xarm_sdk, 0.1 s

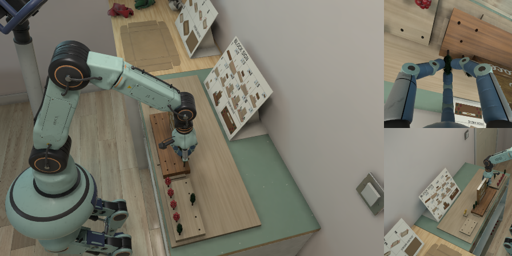R 420 -59 122, 0 0 -100, 18 98 0, 14, tips 0 -15 145, 12 7 146, -14 8 145. Base. Camera 257 -720 1033, 18 64 -74, 97 -25 2
arm.set_servo_cartesian([420.2, -59.1, 121.8, -179.9, 0.1, 169.8])
arm.set_gripper_position(87)
arm.move_thumb(0.0, -15.1, 145.4)
arm.move_index(12.4, 7.1, 145.6)
arm.move_middle(-14.3, 7.8, 145.3)
base.move(0.0, 0.0, 0.0)

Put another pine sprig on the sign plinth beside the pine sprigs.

arm.set_servo_cartesian([420.2, -59.1, 112.8, -179.9, 0.1, 169.8])
arm.set_gripper_position(0)
arm.move_thumb(0.0, 1.5, 136.6)
arm.move_index(-8.2, -4.1, 131.7)
arm.move_middle(6.8, -5.0, 131.3)
